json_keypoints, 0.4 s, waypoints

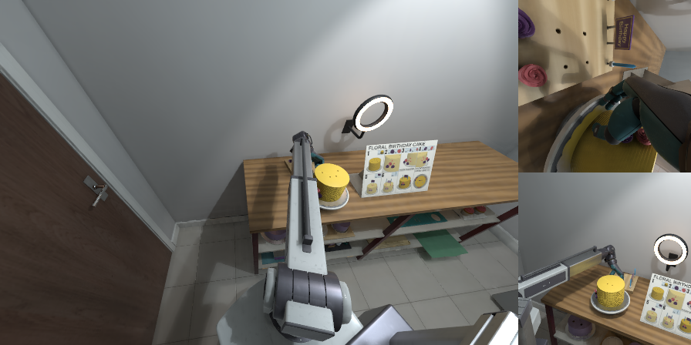R 499 -500 929, -69 23 -69, 3 -94 -34, 36, tips 15 22 122, 23 73 123, 6 73 123, -8 31 78, -18 32 70. Base. Camera 25 131 1655, 62 -33 -71, -47 -88 0
{"arm": {"points": [581.2, -528.0, 1011.7, 498.1, -473.9, 938.5, 499.7, -526.4, 919.3], "thumb": [14.9, 21.9, 122.0], "index": [23.3, 72.7, 122.7], "middle": [6.4, 73.0, 122.7], "ring": [-8.3, 31.1, 78.0], "little": [-18.3, 32.0, 70.2]}, "base": [0.0, 0.0, 0.000]}

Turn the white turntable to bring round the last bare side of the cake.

{"arm": {"points": [579.1, -536.1, 1009.6, 498.0, -478.0, 936.8, 497.8, -533.2, 916.7], "index": [25.0, 78.3, 122.9], "ring": [-8.3, 30.8, 77.2], "little": [-18.0, 32.3, 70.0]}, "base": [0.1, 0.0, 0.000]}
